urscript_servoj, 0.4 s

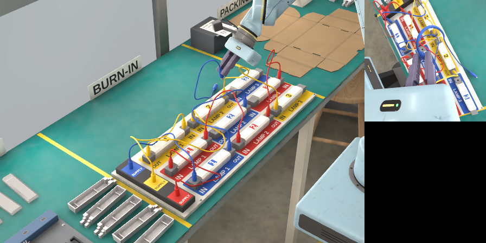R joints 34 30 27 116 37 51 44, 533 26 1001, 21 68 -70, 95 -30 -1, 10. Torso joints 517. Base. Camera -181 1002 1750, 53 -59 -61, -77 -64 -4
servoj([0.5967, 0.5174, 0.4663, 2.0227, 0.6432, 0.8943, 0.7624])
rq_move(220)
set_torso([0.517])
set_base([0.000, 0.000, 0.0000])

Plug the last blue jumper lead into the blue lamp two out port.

servoj([0.7073, 0.7709, 0.6019, 2.0937, 0.7812, 0.8266, 0.4300])
rq_move(255)
